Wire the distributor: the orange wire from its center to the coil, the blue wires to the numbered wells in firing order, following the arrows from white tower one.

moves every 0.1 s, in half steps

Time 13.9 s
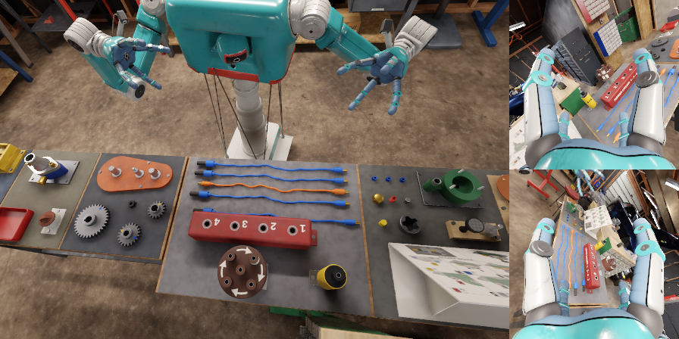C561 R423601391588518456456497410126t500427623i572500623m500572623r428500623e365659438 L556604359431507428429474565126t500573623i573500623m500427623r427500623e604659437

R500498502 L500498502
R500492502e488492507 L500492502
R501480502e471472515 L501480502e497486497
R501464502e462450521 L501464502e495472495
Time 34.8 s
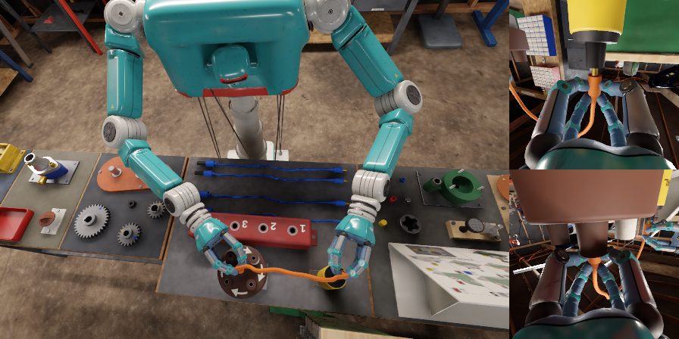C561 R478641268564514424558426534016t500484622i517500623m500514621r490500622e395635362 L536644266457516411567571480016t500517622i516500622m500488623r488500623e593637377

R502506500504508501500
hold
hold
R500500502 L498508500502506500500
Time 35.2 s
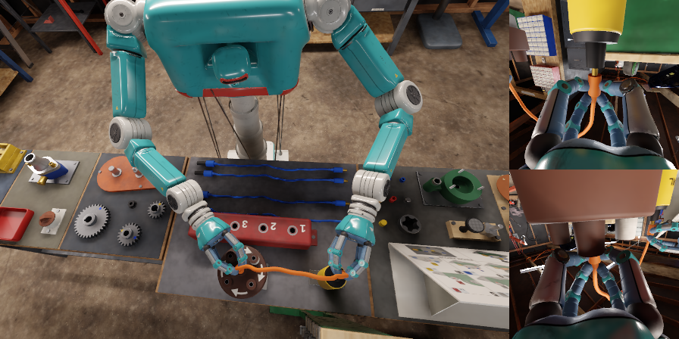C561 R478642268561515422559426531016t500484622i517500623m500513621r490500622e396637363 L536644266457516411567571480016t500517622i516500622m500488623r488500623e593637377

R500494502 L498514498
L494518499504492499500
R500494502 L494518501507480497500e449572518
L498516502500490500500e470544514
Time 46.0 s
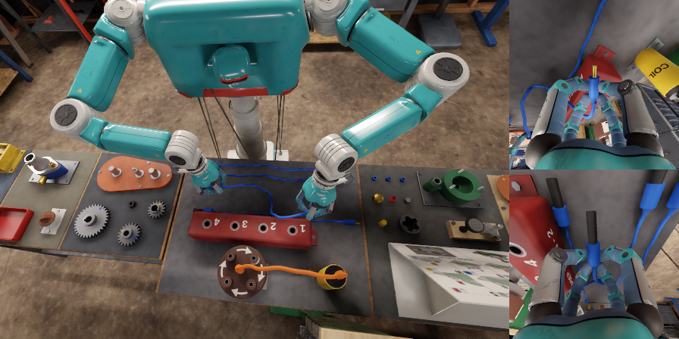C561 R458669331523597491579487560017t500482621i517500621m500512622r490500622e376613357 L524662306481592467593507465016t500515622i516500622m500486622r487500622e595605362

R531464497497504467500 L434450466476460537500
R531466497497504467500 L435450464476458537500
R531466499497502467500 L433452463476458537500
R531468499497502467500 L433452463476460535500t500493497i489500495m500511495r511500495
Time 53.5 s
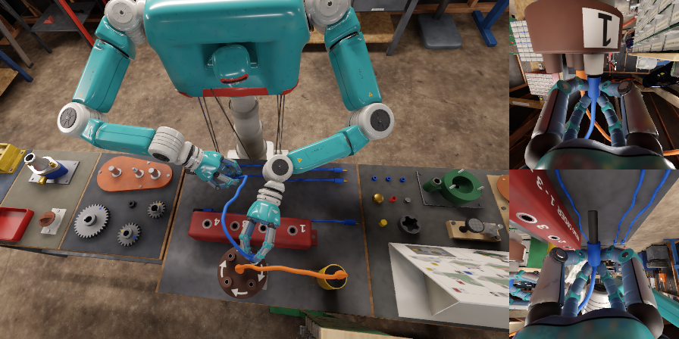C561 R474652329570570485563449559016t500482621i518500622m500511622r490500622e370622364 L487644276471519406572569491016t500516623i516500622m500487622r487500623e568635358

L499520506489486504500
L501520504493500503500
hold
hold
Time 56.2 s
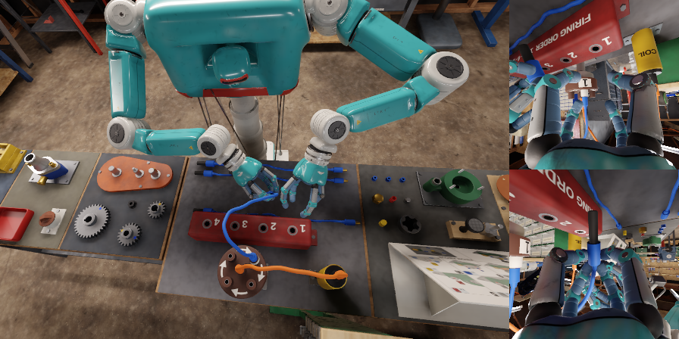C561 R502654315565556448575442531016t500482621i518500622m500511622r490500622e396637363 L519649309467574441591541501055t500534623i534500623m500466624r466500623e601609369

R566504454491534491500 L585524541543528472500
R541502468495522493500 L583528541543526472500
R523500483497512495500 L579536541542526474500
L567546537536524477500
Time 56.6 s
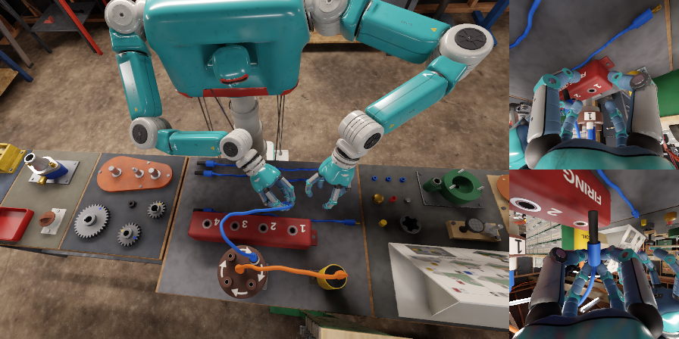C561 R509654308559551438576439522016t500482621i518500622m500511622r490500622e411640366 L537657318476593473597523493056t500535623i534500623m500465624r465500623e607597374

L552550530527518482500
L533542519516510488500
R500498500 L515530508507504495500
L504514503502502498500
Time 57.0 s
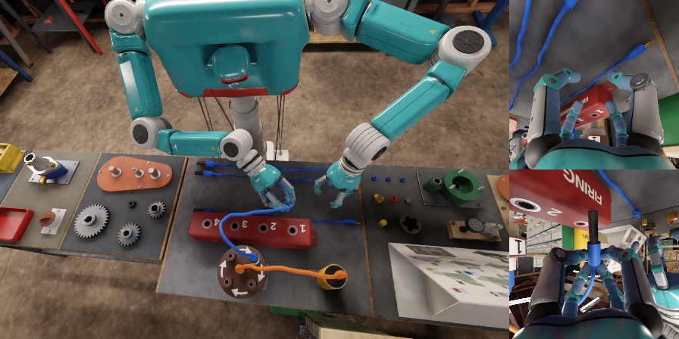C561 R509655308559551437576439522016t500482621i518500622m500511622r490500622e411640366 L543666321481597484598517488056t500535623i534500623m500465624r465500623e607598375

hold
L498498502
hold
hold
hold
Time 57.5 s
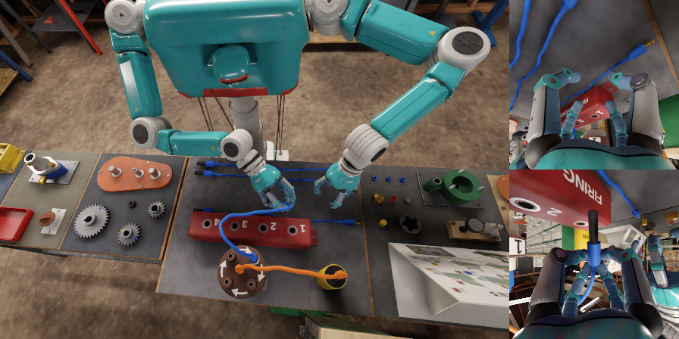C561 R509655308559551437576439522016t500482621i518500622m500511622r490500622e411640366 L543666321481597485598517488056t500535623i534500623m500465624r465500623e607599375

R501494492495500495500t500513493i479500488m500477485r523500485
R505492481488502488500t500517490i474500483m500472479r528500479
R509494467481502479500t500518490i473500483m500472479
R511494457476502474500i474500483
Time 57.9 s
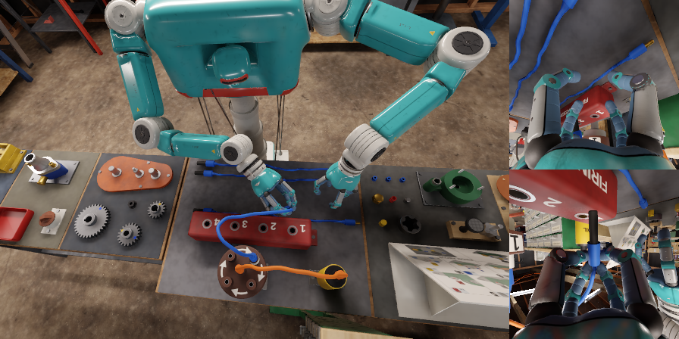C561 R511654304562541433571435526013t500484621i516500621m500510621r491500621e412643368 L543666321481597485598517488056t500535623i534500623m500465624r465500623e607599375

R511498457479502477500t500516491
R509502465484500483500
R505502481491500491500
R501500494
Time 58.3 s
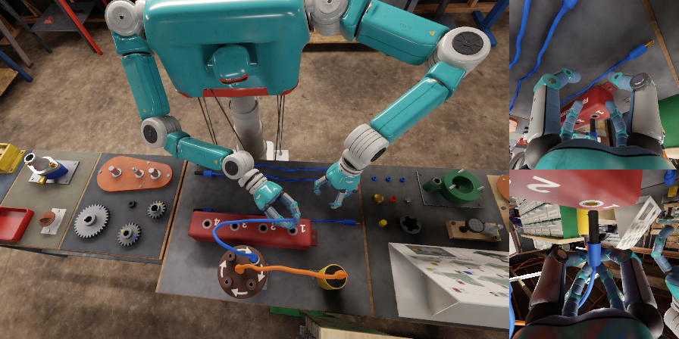C561 R512654296566524429562429534013t500484621i516500621m500510621r491500621e415646371 L543666321481597485598517488056t500535623i534500623m500465624r465500623e607599375

R500498500
R500498502
R500500502
hold
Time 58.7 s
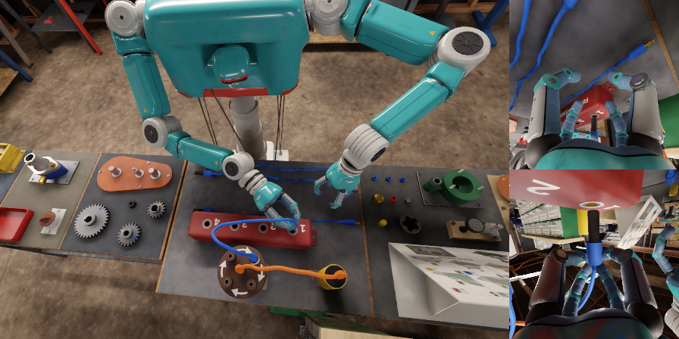C561 R512654296566524429562429534014t500483621i518500622m500510621r491500621e415646372 L543666321481597485598517488056t500535623i534500623m500465624r465500623e607599375

hold
R500498502
hold
hold
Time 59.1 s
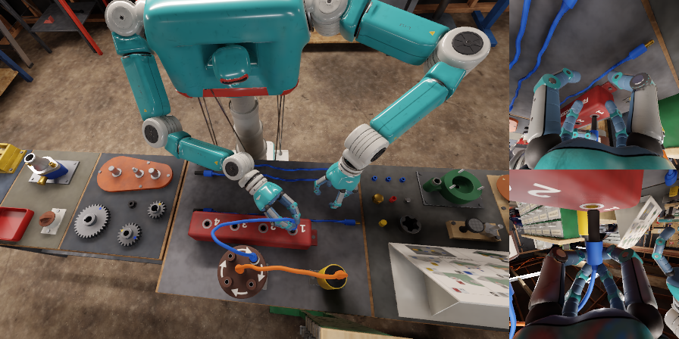C561 R512655296566524429562429534015t500482622i519500622m500510621r491500621e416647372 L543666321481597485598517488056t500535623i534500623m500465624r465500623e607599375

hold
R502500498501502504500
R505502497505504505500
R504506499503504505500
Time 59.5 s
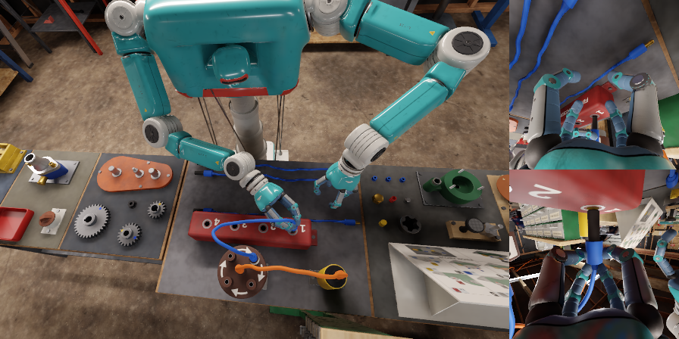C561 R513655295564526428564430531016t500481622i520500622m500510621r491500621e417646371 L543666321481597485598517488056t500535623i534500623m500465624r465500623e607599375

R502510500
R500512502500492500500
R500514502502484500500
R500514500502486500500
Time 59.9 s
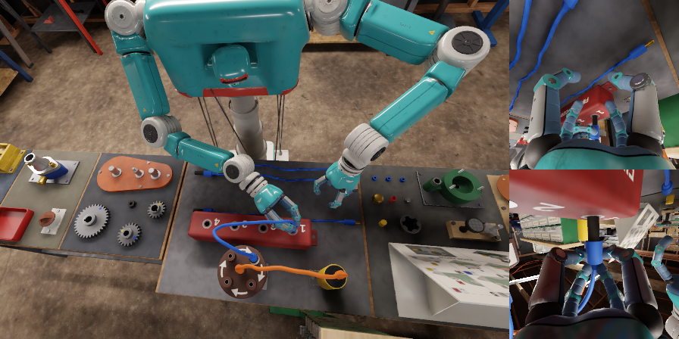C561 R513658295567527431563430534016t500481622i520500622m500510621r491500621e415644370 L543666321481597484598517488056t500535623i534500623m500465624r465500623e607599375

R502500500
hold
hold
hold
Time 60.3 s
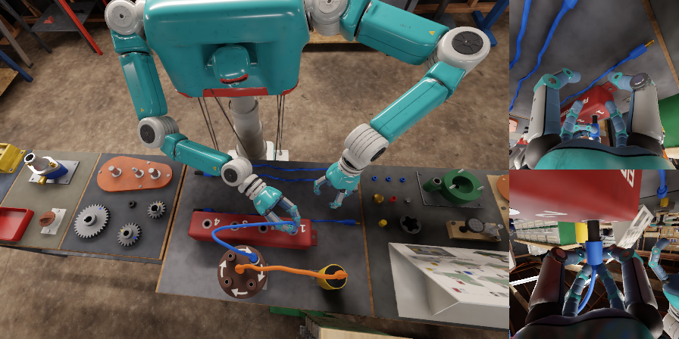C561 R513658295569527433562430536016t500481622i520500622m500510621r491500621e414643369 L543666321481597485598517488056t500535623i534500623m500465624r465500623e607599375

Re497492493
Re494486489
Re494484487 Lt500498500i498500500m500503500r502500500
R502504502498508498500 L504498499500504498500t500495500i494500500m500506500r506500500
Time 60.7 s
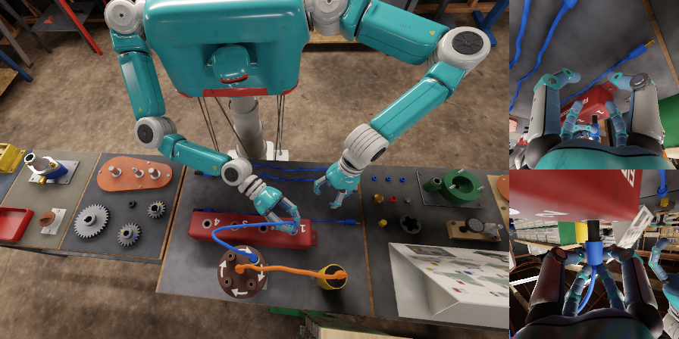C561 R513658295569527433562430536016t500481622i520500622m500510621r491500621e413641367 L543666321481597485598517488055t500534623i534500623m500466624r466500623e607598375

R501514504496518497500 L509498493503512494500t500495500
R499518506495508495500 L517500482504526484500t500495500i495500500m500505500r506500500
R497522504493490493500 L529504468508542477500t500496499i493500498m500507498r507500498
R498524502493496491500 L535508459508552473500t500499500i498500500m500502500r502500500
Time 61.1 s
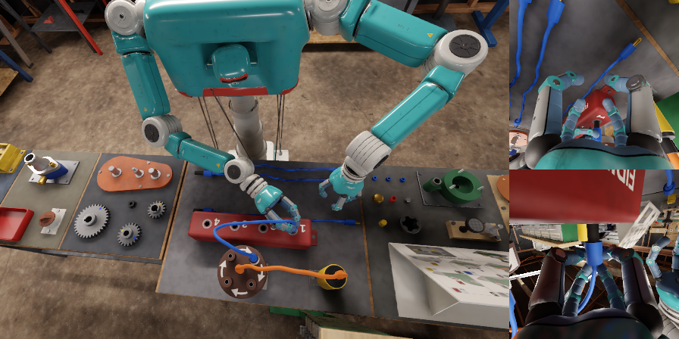C561 R513659295568521430560429538016t500481622i520500622m500510622r491500621e415646371 L547666317489599491595508470043t500528623i528500623m500472623r473500623e604599371

R502526502495516493500 L537512459509554471500t500499500
R504520503500514498500 L536518463509554471500
R502524500507498507500 L533524467508550473500
R505524497512484512500 L527524470505540479500
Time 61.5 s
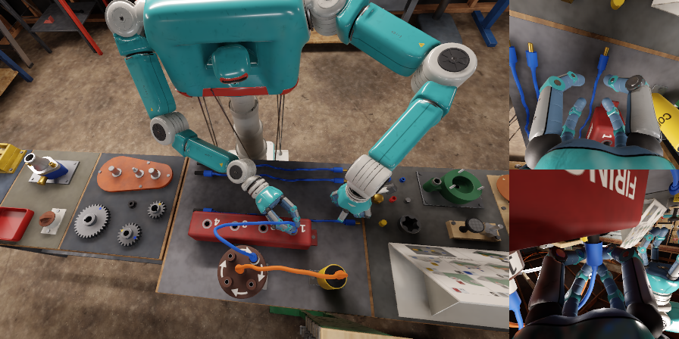C561 R513661295566519427561429536016t500481622i519500622m500511622r491500622e418649375 L554671309508600499576493436041t500527623i527500623m500473624r473500623e596600363

R503524494514480512500 L520520477504528484500
R502524498509492505500 L514512488504516490500
R502524502499510496500
R499524504497514493500 L502500498
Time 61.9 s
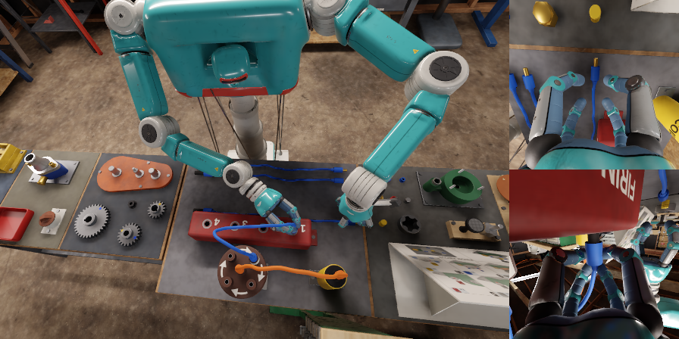C561 R513661295569522431560430537016t500481622i519500622m500510622r491500621e416646371 L557674306516599500566489425041t500527623i527500623m500473624r473500623e593601360

hold
hold
hold
hold
hold
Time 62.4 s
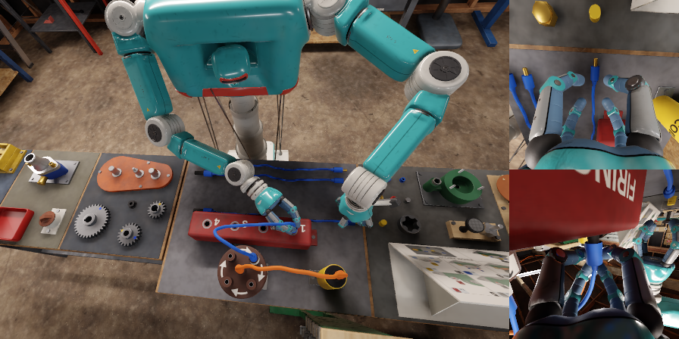C561 R513662295567521429560429537016t500481622i519500622m500510622r491500621e417648373 L557674306515599499566489425041t500527623i527500623m500473624r473500623e593602360

hold
hold
L505500497
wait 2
R500522500502502500500
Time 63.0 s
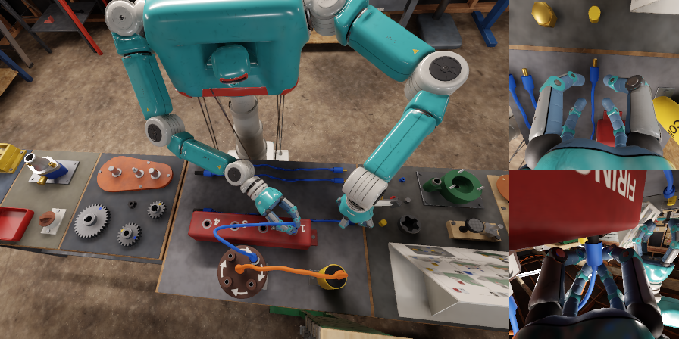C561 R513662295567521429560429537016t500481622i519500622m500510622r491500621e417648373 L558674306515599499566489425041t500527623i527500623m500473624r473500623e593602360

Re502502502
Re495494491
Re494490489 Le500494498
Re496488489
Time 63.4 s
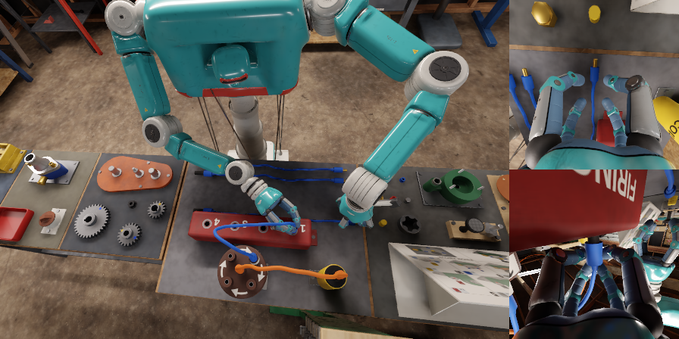C561 R513662295567520429560429537016t500481622i519500622m500510622r491500621e416646371 L558674306515599499566489425041t500527623i527500623m500473624r473500623e593601360

R502524500508496503500 L502506498500502500500
R505526497513488506500 L502520498500506500500
R505528495511490506500 L502538498500508500500
R504528499502504498500 L503556496498506500500
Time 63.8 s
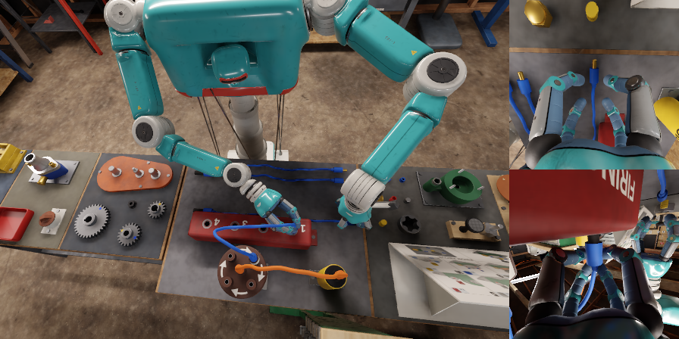C561 R513662295571524434560429538016t500481622i519500622m500510622r491500621e413639365 L557678306516599499563489423041t500527623i527500623m500473624r473500623e592603360

R504526503495518491500e531556551 L502560498500504500500
R503526505494524489500 L502548498
R504526503495512493500 L500532498t500495500i494500500m500506500r506500500
R504518501502484500500 L502516498
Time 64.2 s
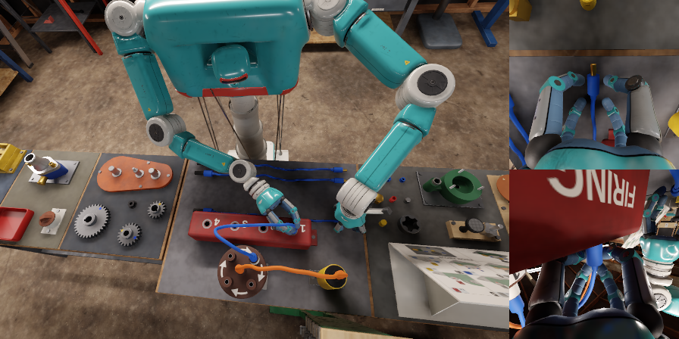C561 R513663295564517425560428535016t500481622i519500622m500510622r491500622e418648374 L557688306516599498562489422039t500526623i526500623m500473624r474500623e590609359

R503516496507476505500 L502506498t500495500m500506499
R505514497508494503500 L502504498t500495500i494500499m500506499r506500499
R504512501506510503500 Lt500495501i494500500m500506500r506500500
L504504501t500495500
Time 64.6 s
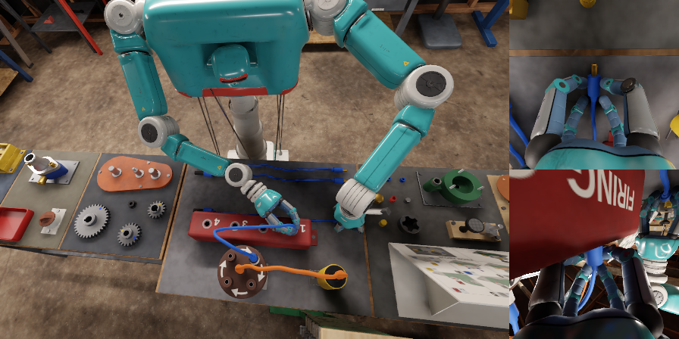C561 R513664295568521430560428536016t500481622i520500622m500510622r491500621e415643369 L557689306515599498562489422027t500520623i520500623m500479623r481500623e590609359

R504510499 L502504498t500501500i500500499m500505500r505500500
Lt500501499i500500499m500506500r506500500
L504506499m500507499
hold
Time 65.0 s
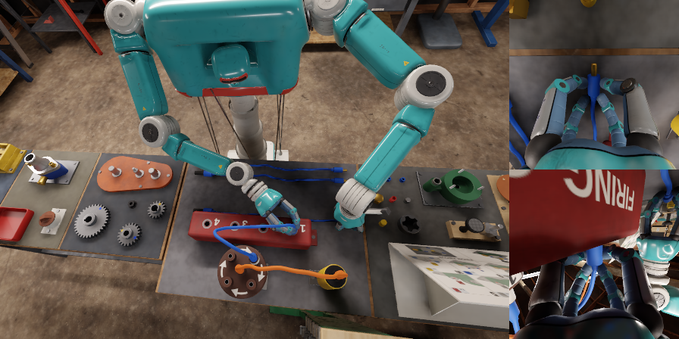C561 R513664295567522429560428535016t500481622i520500622m500510622r491500621e416643369 L557689306515599498562489422025t500520623i520500623m500482624r486500624e590609359

Lm500507499r500500499
Lt500497499i495500498m500505498r506500497
Lt500489495i483500492m500517491r518500490
R504514499504506501500 L504498501t500481490i473500484m500527482r528500481
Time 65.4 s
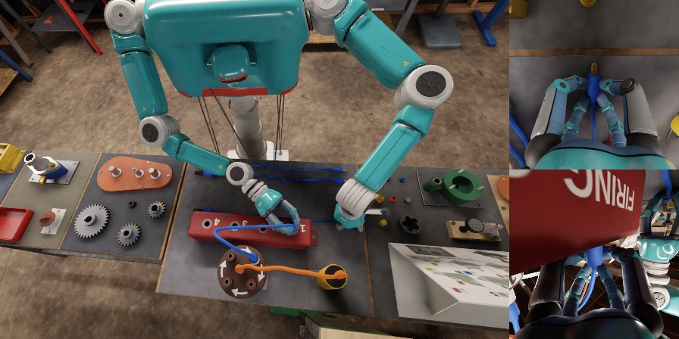C561 R513664295567522429560428535016t500481622i520500622m500510622r491500621e416643369 L557689306515599498562489422019t500518622i519500623m500485623r487500623e590609359

R506520499509514507500 L501484508t500480488i470500480m500530478r531500477
R506524499514508512500 L504466529498494500500m500529479r530500478
R507526495516482515500 L515452563500484500500t500484490i473500482
R505524495513478510500 L524448593502476500500i474500483m500527480r528500479
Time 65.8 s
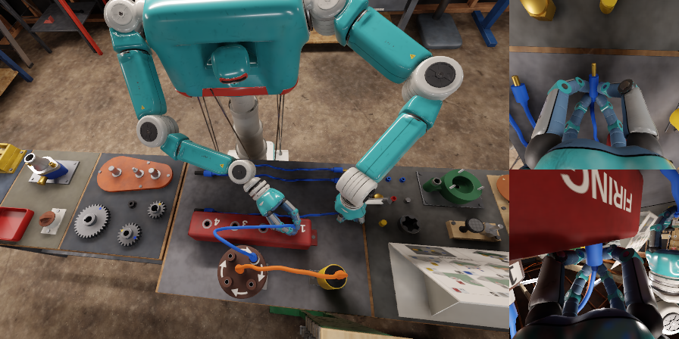C561 R513664294566531431565430531016t500481622i519500622m500510621r492500621e415638365 L558683313516599498566488426012t500513620i515500621m500488622r490500622e596605363

R504522499504502501500 L530454606502472500500
R504522501500516498500 L533462612500470502500
R504522499502508500500 L535466615500470500500e556450571
R505518497506498503500 L534472608502472500500
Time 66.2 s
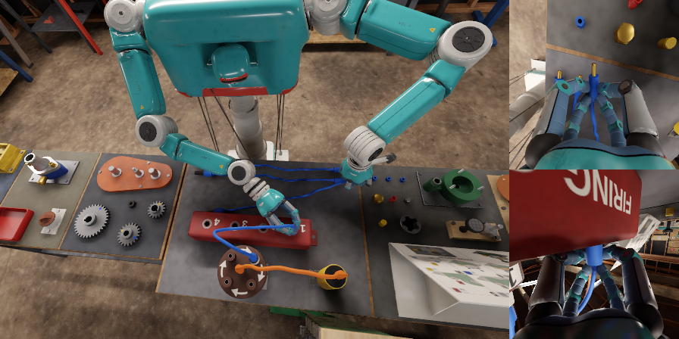C561 R513665294564531430565430529015t500481622i519500622m500509621r492500621e416639366 L565674337516599501580488442012t500513620i514500621m500488622r490500622e609595378

L531478598502474500500
R505518497504500503500 L526482581502480500500
L518488553502486500500
L512494526
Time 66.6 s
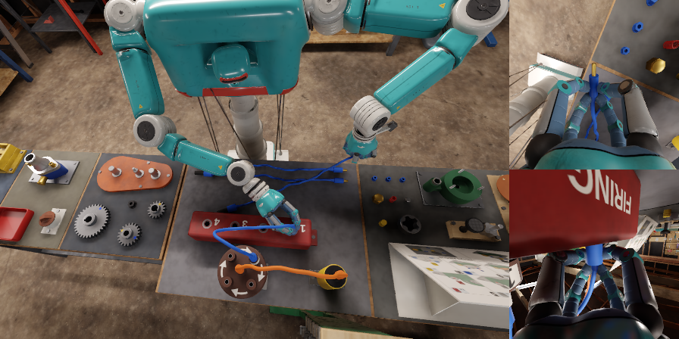C561 R513665294565532431566431529015t500481622i520500622m500509621r492500621e415637364 L570670355516599504588488455012t500513620i514500621m500488622r490500622e616588390

L507498509502498502500
hold
hold
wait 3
L503500496
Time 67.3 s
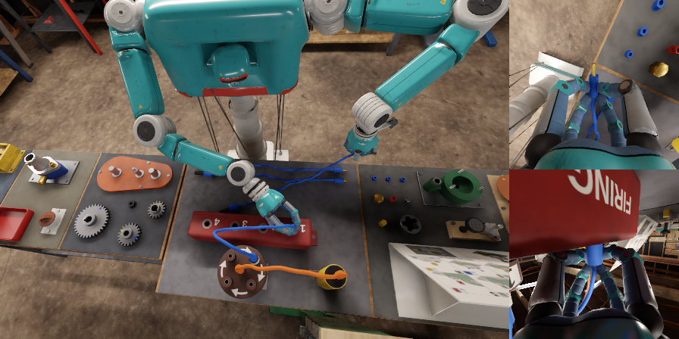C561 R513665294565532431566431529015t500481622i520500622m500509621r492500621e415637364 L570670357515599505589489455012t500513620i514500621m500488622r490500622e616587392

hold
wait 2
R502506500
R500496502
hold
